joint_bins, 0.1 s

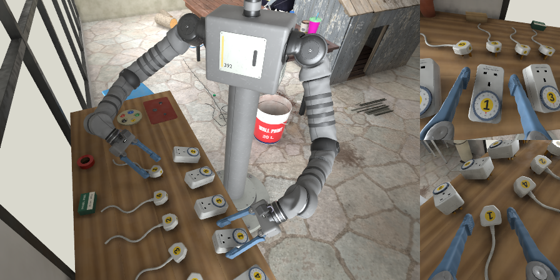R joints 33 47 -36 88 -106 95 -104, 508 -207 853, -6 75 -65, 100 8 0, 74. L joints 23 26 -14 88 -129 70 -65, 656 176 857, 53 -67 -51, -78 -62 0, 86. Camera 990 273 1611, -65 -30 -69, -41 91 0

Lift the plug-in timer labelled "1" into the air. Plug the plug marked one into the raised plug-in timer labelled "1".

127 127 128 128 128 127 129 153 128 126 129 125 127 128 125 177
